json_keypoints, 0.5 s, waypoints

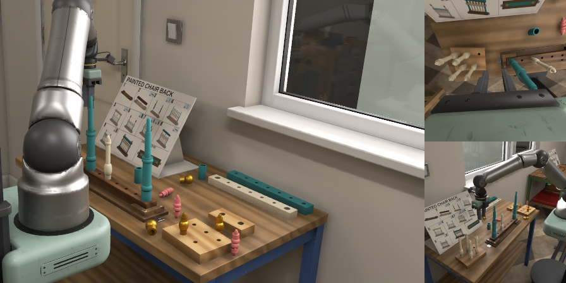R 429 501 233, 2 -3 -100, -3 -100 3, 30. Base. Camera -441 -921 657, 68 66 -31, 71 -70 7
{"arm": {"points": [426.8, 504.9, 352.7, 429.6, 526.1, 232.0, 428.0, 476.0, 233.6]}, "base": [0.0, 0.0, 0.000]}

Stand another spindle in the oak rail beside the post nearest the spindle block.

{"arm": {"points": [390.4, 602.8, 313.9, 390.6, 627.5, 193.9, 390.9, 577.4, 194.0]}, "base": [0.0, -0.1, 0.000]}
